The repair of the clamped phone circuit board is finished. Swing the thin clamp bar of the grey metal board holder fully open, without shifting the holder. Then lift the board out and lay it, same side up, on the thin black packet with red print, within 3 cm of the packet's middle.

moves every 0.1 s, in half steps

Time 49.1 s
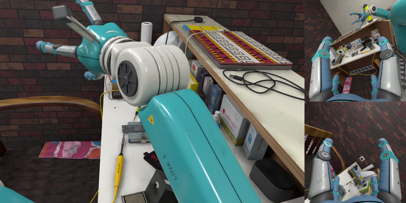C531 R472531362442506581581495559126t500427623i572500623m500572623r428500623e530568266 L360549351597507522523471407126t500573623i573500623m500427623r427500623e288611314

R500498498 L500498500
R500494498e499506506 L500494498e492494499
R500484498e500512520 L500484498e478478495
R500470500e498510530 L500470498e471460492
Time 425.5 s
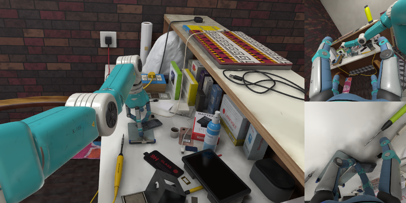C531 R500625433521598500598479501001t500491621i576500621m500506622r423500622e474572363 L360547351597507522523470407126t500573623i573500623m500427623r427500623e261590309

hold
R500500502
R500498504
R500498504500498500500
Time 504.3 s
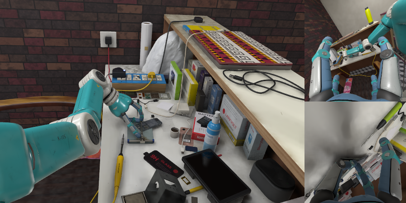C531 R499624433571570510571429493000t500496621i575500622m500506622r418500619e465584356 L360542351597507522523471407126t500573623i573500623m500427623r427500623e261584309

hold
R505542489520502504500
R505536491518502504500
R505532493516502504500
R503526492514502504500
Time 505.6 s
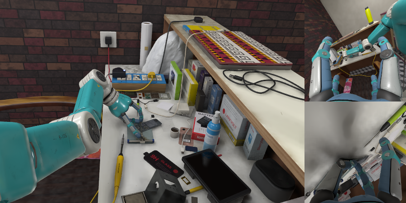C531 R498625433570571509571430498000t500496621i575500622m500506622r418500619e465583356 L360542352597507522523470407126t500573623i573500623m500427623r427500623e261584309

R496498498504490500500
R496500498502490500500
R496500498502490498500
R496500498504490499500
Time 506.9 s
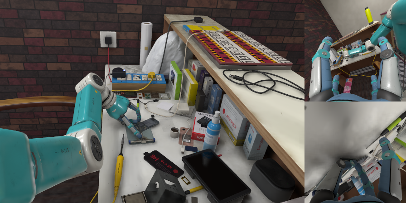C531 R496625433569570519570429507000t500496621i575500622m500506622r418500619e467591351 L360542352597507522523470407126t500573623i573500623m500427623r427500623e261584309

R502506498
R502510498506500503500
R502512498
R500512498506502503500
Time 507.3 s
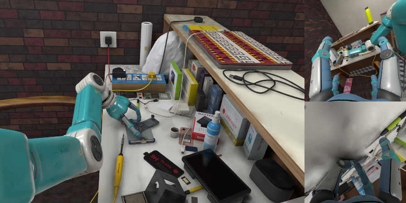C531 R496625433569570519570429506000t500496621i575500622m500506622r418500619e467591351 L360542351597507522523471407126t500573623i573500623m500427623r427500623e261584309

R500512498507504505500
R498510498507504505500
R496510498507506505500
R496510498507508505500
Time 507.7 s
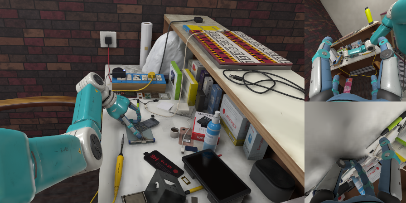C531 R496625433569571517571430505000t500496621i575500622m500506622r418500619e466590351 L360542351597507522523470407126t500573623i573500623m500427623r427500623e261584309

R496510498507510505500
R496510500508512503500
R496510500508514503500
R496510500507514505500
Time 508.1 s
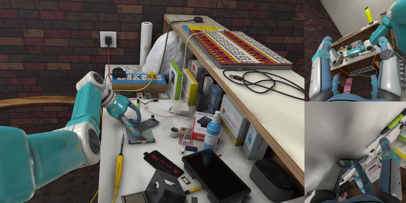C531 R496625433569571514571430501000t500496621i575500622m500506622r417500618e465587353 L360542351597507522523471407126t500573623i573500623m500427623r427500623e261584309

R496510500507512505500
R496510500507512505500
R496510500508512503500
R496510500508512503500
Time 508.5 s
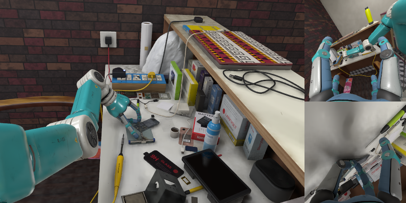C531 R496625433570571510572430497000t500496621i575500622m500507622r417500618e463584356 L360542351597507522523471407126t500573623i573500623m500427623r427500623e261584309

R496510500508512503500
R498510500507512505500
R496508500507512505500
R496508500508510503500
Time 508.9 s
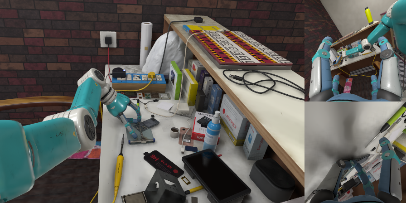C531 R496625433569572506572431493000t500496621i575500622m500507622r416500618e462581358 L360542351597507522523471407126t500573623i573500623m500427623r427500623e261584309

Rm500467467r503500502
hold
hold
R498506500504504502500t500521482r502500501
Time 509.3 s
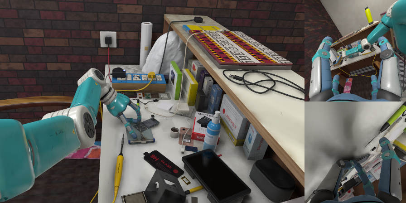C531 R496625433570572505572431493000t500496621i575500622m500507622r416500618e462581358 L360542351597507522523471407126t500573623i573500623m500427623r427500623e261584309

R498504500500502502500
R498500500498502500500
R500496498496500500500
Rr503500501
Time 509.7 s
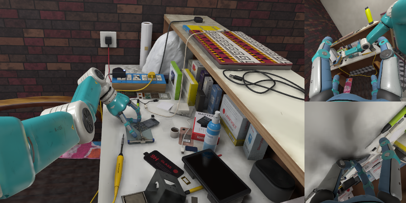C531 R496625433570572503572430495000t500497620i575500622m500507622r418500619e461578360 L360542352597507522523470407126t500573623i573500623m500427623r427500623e261584309

hold
R500502498506502501500r503500501
R500506496508502501500r504500502
R501512494510502501500
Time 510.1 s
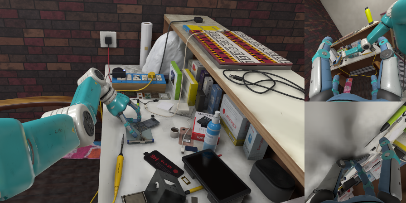C531 R496625433570571505571430493000t500496621i575500622m500507622r420500620e461580359 L360542351597507522523471407126t500573623i573500623m500427623r427500623e261584309

R501518494512502501500
R501524494514502502500
R503528492514502504500
R503534492516502504500
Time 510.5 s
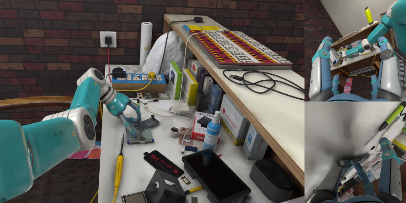C531 R496624433570571506571431492000t500496621i575500622m500507622r420500620e462582358 L360542351597507522523471407126t500573623i573500623m500427623r427500623e261584309

R503538490520504502500
R505542491522504503500
R505546491522504505500
R505548491522504505500
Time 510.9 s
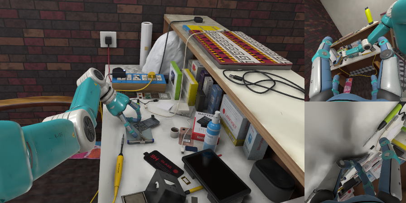C531 R496624433570571507571430491000t500496621i575500622m500506622r420500620e462582357 L360542351597507522523471407126t500573623i573500623m500427623r427500623e261584308

hold
hold
R503546490525504495500
R503544490526506487500
R503544492526506483500
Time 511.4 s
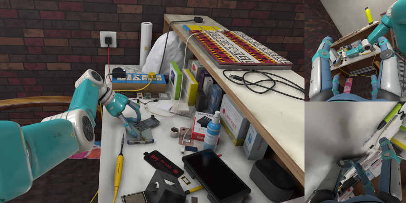C531 R496624433574567507567427490000t500496621i575500622m500507622r420500620e461582357 L360542351597507522523471407126t500573623i573500623m500427623r427500623e261584308

R503544492526506483500
R503542494528506483500
R505540495528506483500
R503538494528506485500
